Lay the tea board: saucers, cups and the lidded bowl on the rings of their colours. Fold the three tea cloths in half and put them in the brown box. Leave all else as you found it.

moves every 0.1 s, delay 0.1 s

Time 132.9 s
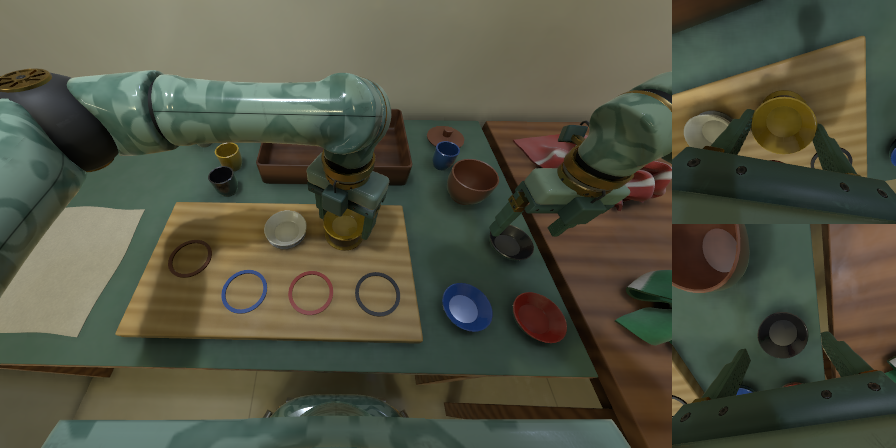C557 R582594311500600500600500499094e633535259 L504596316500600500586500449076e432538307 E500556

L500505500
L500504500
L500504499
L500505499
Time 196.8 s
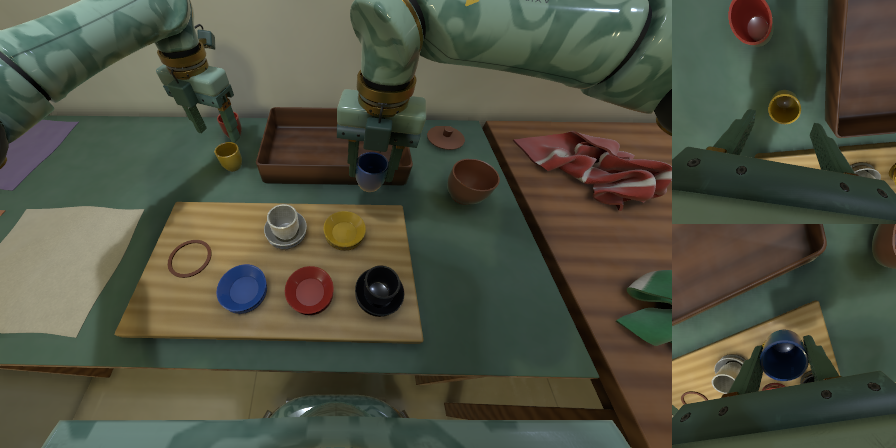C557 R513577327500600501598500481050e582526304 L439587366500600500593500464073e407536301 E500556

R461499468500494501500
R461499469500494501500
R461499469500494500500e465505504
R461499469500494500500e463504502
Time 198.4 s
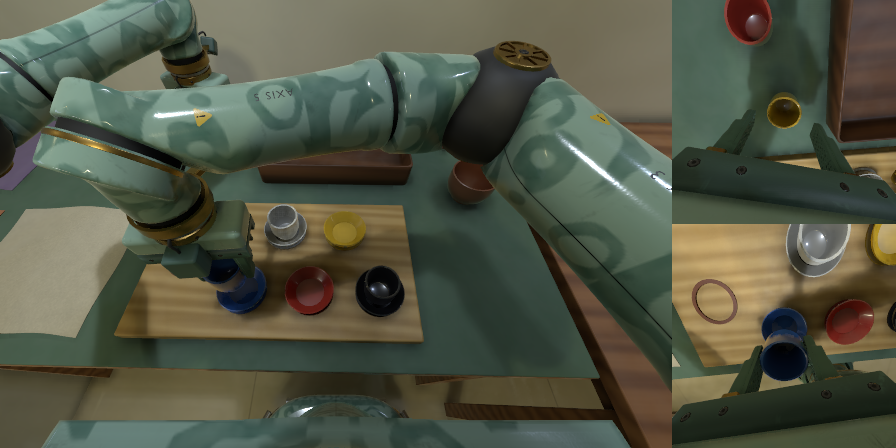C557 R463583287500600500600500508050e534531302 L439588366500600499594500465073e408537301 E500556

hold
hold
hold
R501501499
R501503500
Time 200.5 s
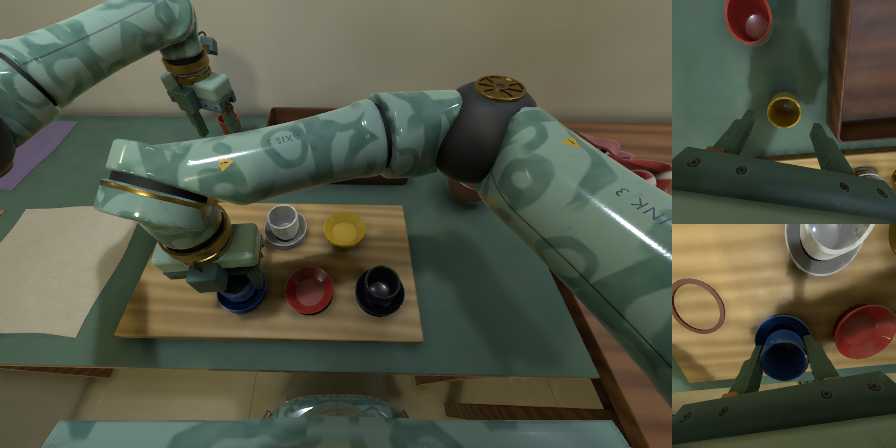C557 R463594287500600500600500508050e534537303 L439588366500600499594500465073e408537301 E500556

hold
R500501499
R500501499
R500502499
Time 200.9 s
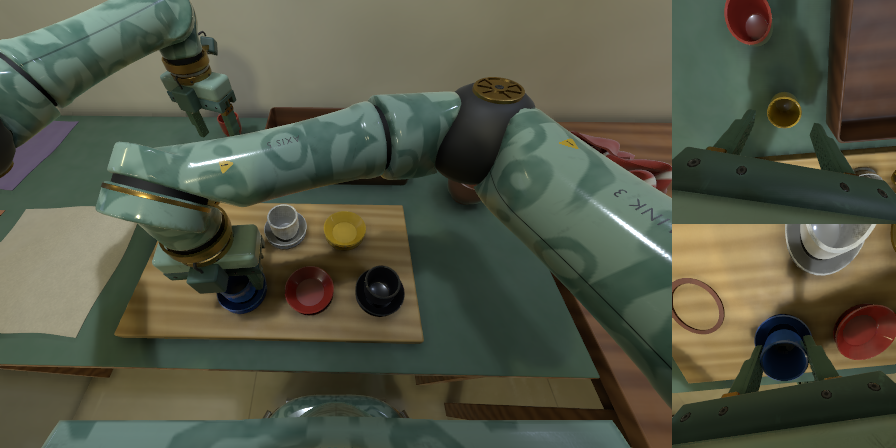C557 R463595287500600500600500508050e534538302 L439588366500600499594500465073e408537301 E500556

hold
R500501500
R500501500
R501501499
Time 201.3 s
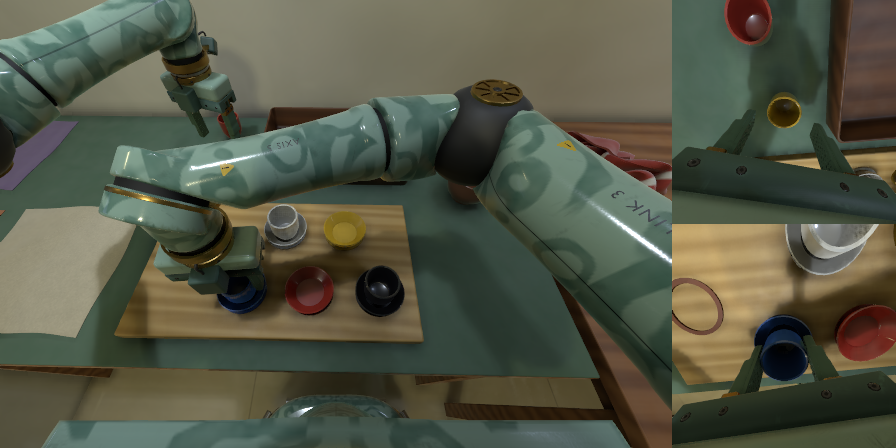C557 R463596287500600500600500508050e534538302 L439588366500600499594500465073e408537301 E500556

R500499499
hold
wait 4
R501500500500500500522
hold
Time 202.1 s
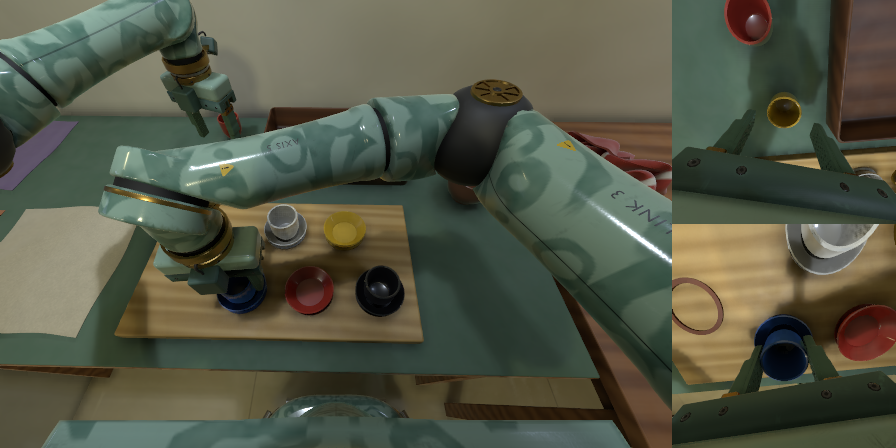C557 R463596287500600500600500508050e534538302 L439588366500600499594500465073e408537301 E500556

hold
hold
R500496499
R500488499
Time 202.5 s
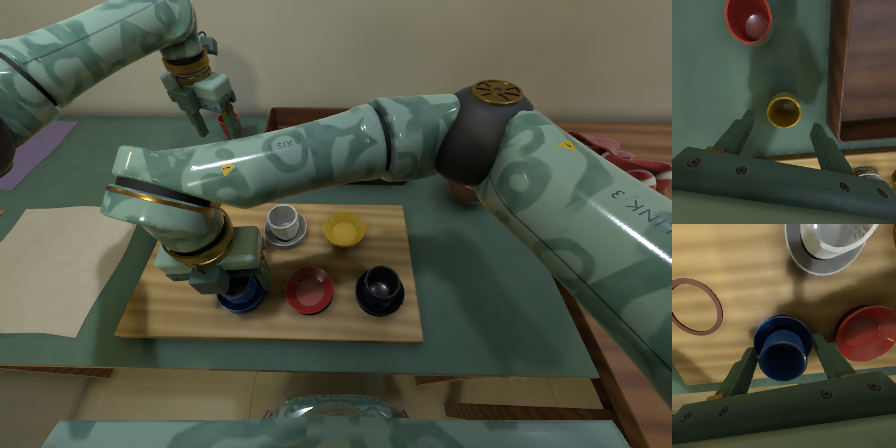C557 R463596287500600500600500508072e534538303 L439588366500600499594500465073e408537301 E500556

R500478500
R501469501
R507466503500500500503
R520474510500502500500
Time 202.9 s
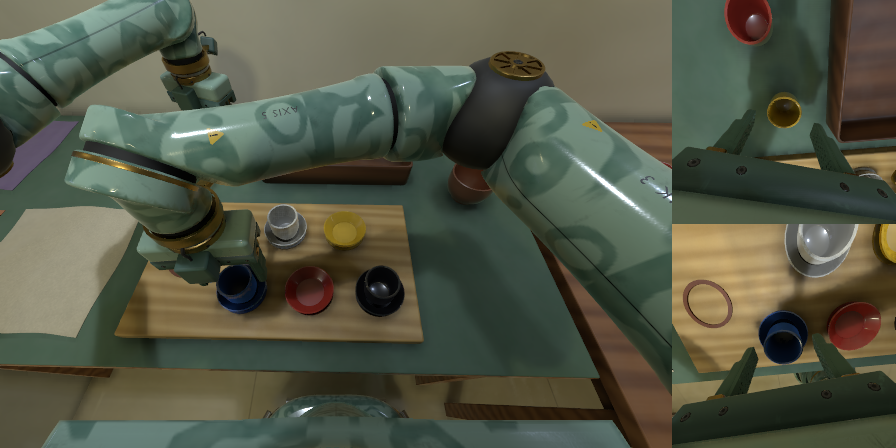C557 R464586288500600500600500508073e534533303 L439588366500600499594500465073e408537301 E500556

R533484517500504500504
R542493522499505500500e543500510
R546498524499506500503
R548501525500506499500
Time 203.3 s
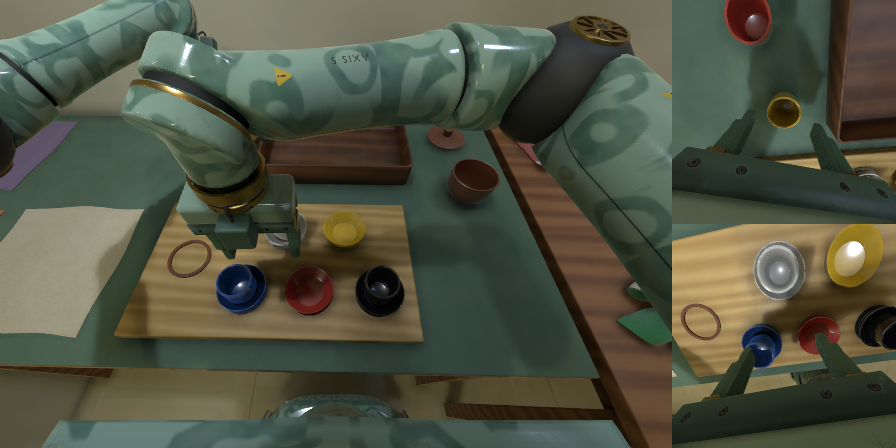C557 R478580295499600500600501502082e547528306 L439588366500600499594500465073e408537301 E500556

R549500525500506499504
R548500524500505499500
R548500525500505499503
R548501525500506499500e547501492
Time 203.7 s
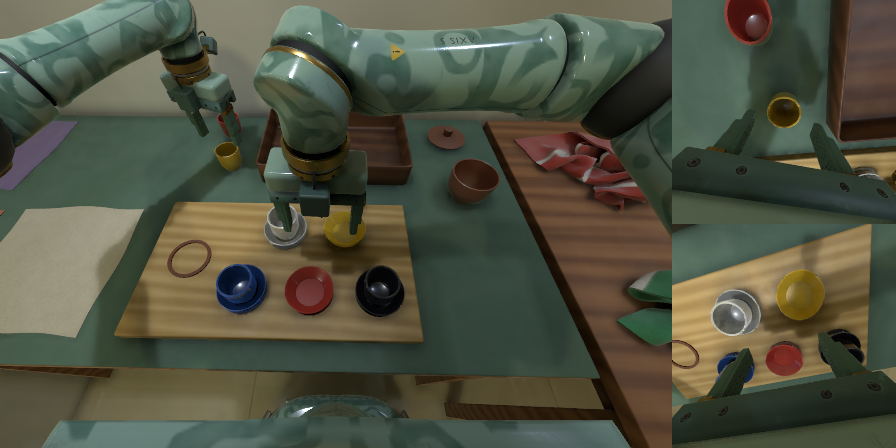C557 R495580304500600500600500495086e568528307 L439588366500600500594500465073e408537301 E500556

R549501525500506500503e544503490
R549500525500506500500
R549500525500505499504
R548500525500505499500
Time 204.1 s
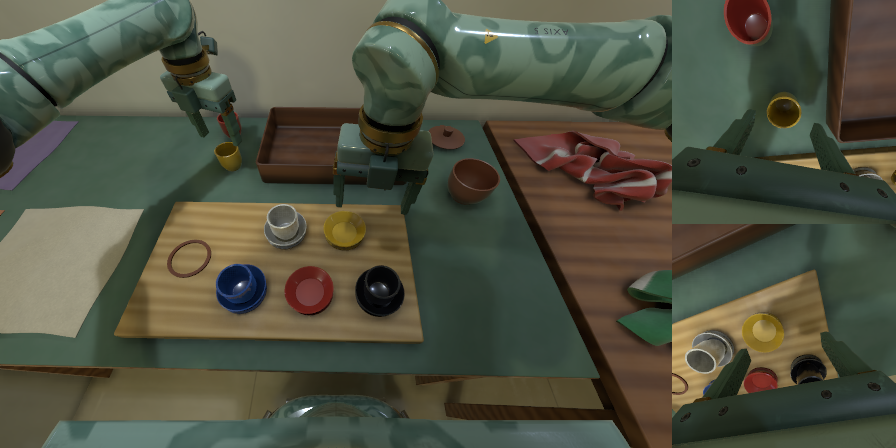C557 R517580316499600500599501486096e587528302 L439588366500600499594500465073e408537301 E500556

R548500524500506499503
R548500525500506499500
R548499525501506499504 L500502499
R548500524501506499500 L500508500
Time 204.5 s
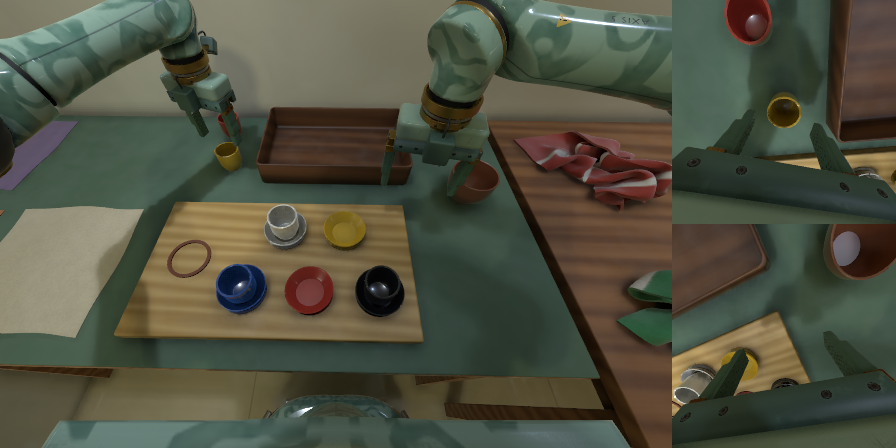C557 R537580326499600499598500478103e601527295 L439588366500600500594500465073e407537301 E500556

R547500524500505499503 L500514500
R545500524500505499500 L501518500
R543499522500505500500 L500520500
R538499519501505500500 L500519499
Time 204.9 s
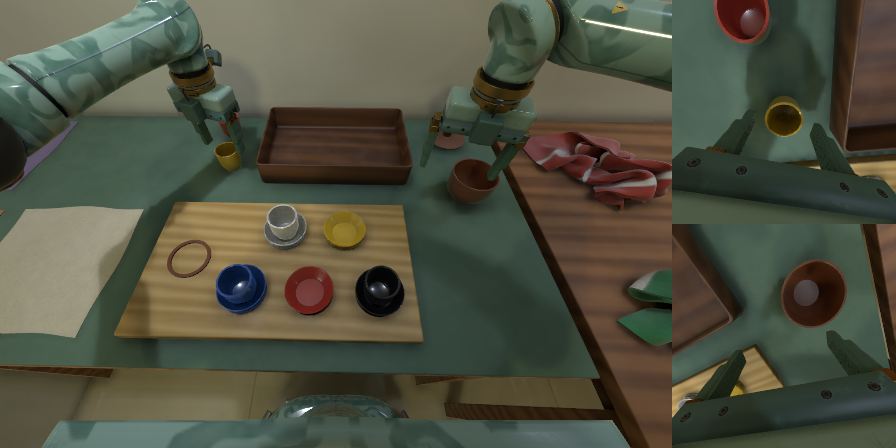C557 R554580335500600499596500471106e610526289 L439593366500600499594500465073e408539301 E500556

R533500516501504499504 L500515499501500500500
R525502512501503499500 L501512500
R518504509500502499500 L500509500
R510509504
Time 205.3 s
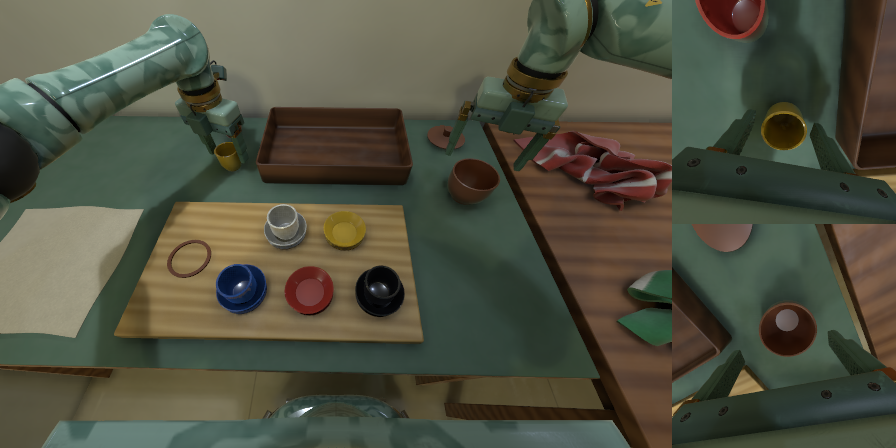C557 R568580342499600500594500466110e613526286 L439600366500600500594500465073e408543301 E500556

R503510501
R500506499
hold
hold
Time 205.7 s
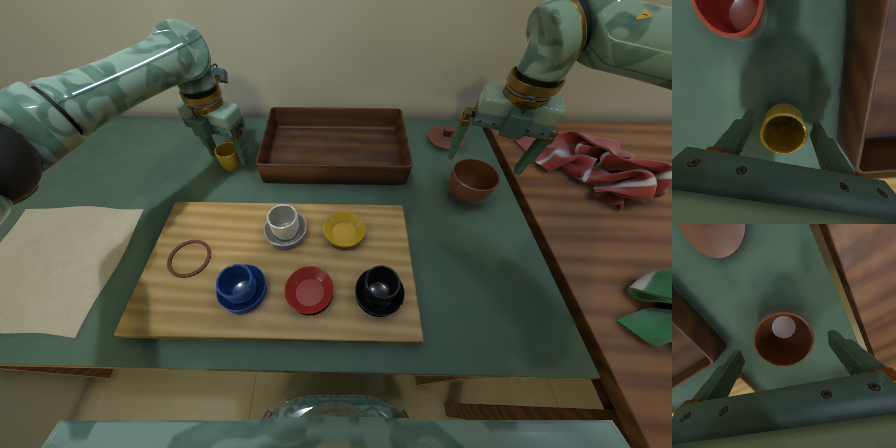C557 R570584343500600499594500465110e614528286 L439602366500600500594500465073e408544301 E500556

L500499499500500500496
hold
L500499500500500500496
hold
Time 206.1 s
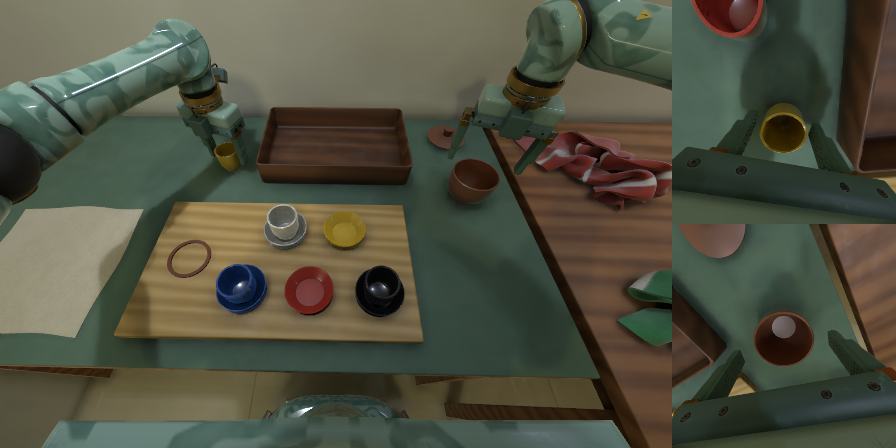C557 R570584343500600499594500465110e614528286 L439602366500600500594500465064e408544301 E500556

L500500499500500500496
L500500499
L500500499500500500496
L500499500
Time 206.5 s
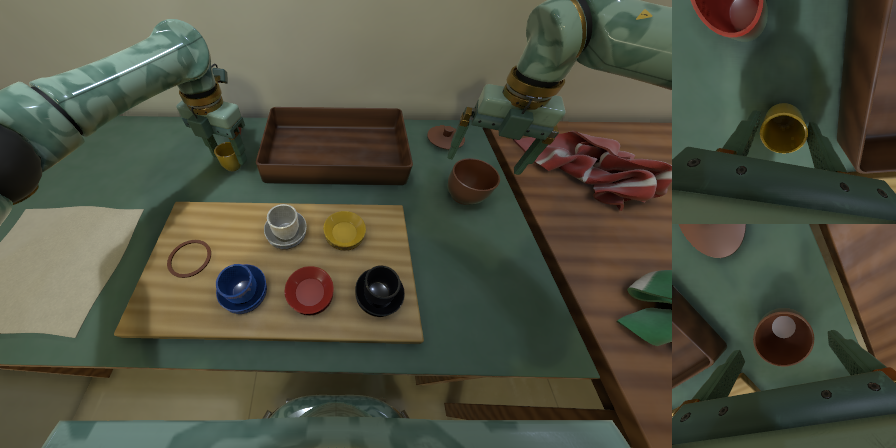C557 R570584343500600499594500465110e614528286 L439602366500600500594500465061e408544301 E500556

L500499499500500500496
hold
L500499499500500500496
hold
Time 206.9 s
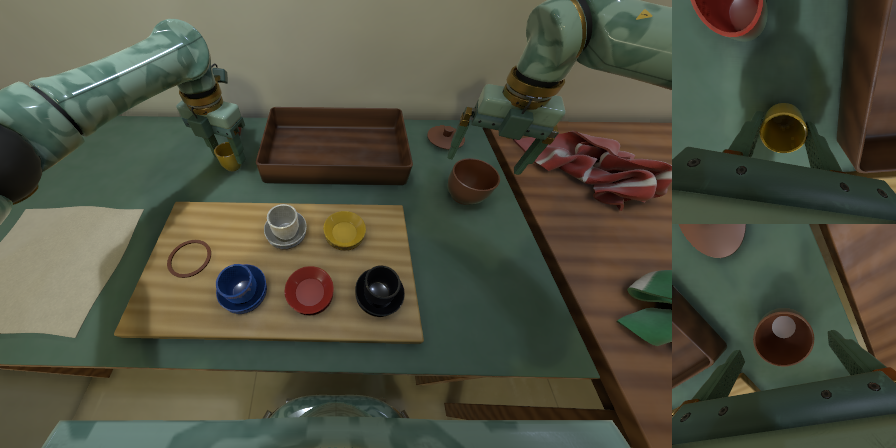C557 R570584343500600499594500465110e614528286 L439602366500600500594500465051e408544301 E500556

L500499500500500500496
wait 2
L500490499
L500480499
L500469499
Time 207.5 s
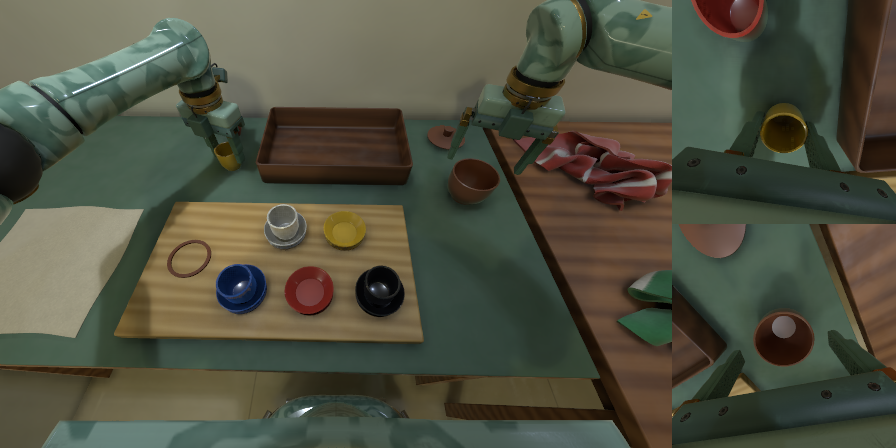C557 R570584343500600499594500465110e614528285 L439601366500600500594500465051e408543301 E500556

L500464499
L502460498
L506461495500501500500
L515469488
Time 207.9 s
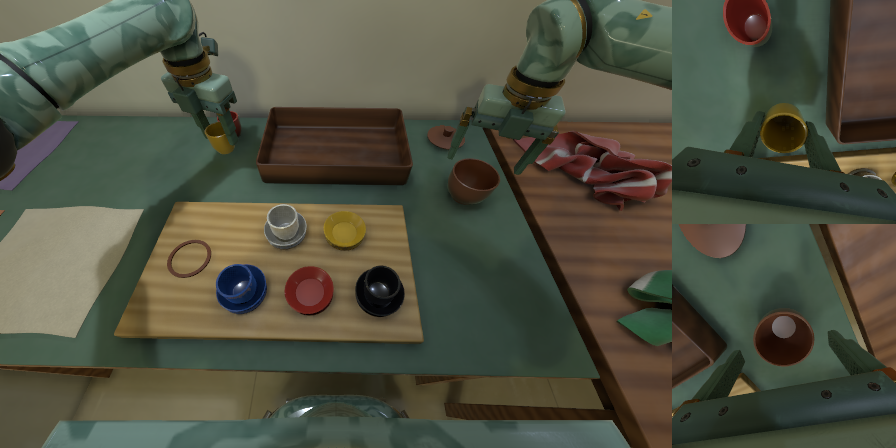C557 R570584343500600499594500465110e614528286 L439587366500600500594500465051e407536301 E500556

L523480481500502500500
L530491476500503500500
L535497472499503500500
L538499470499503500500
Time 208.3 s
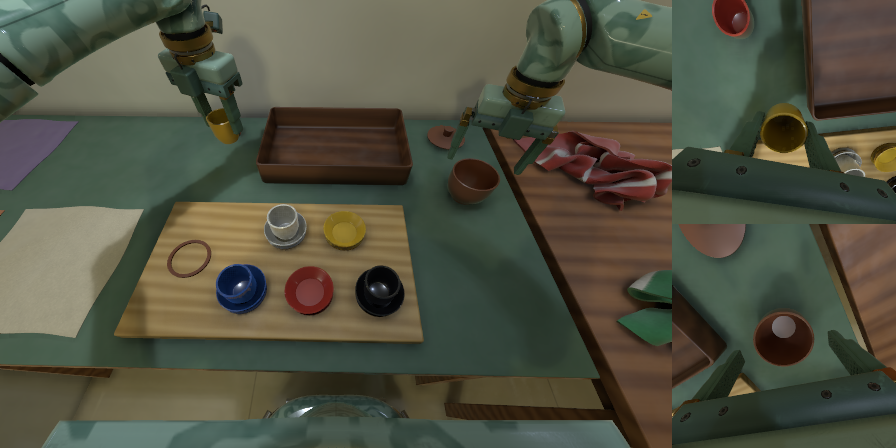C557 R570584343500600499594500465110e614528286 L448578359500600501593501462051e406531300 E500556

L540499469499503499500
L539500469500503499500
L538500470500503499500
L539500470500503500500
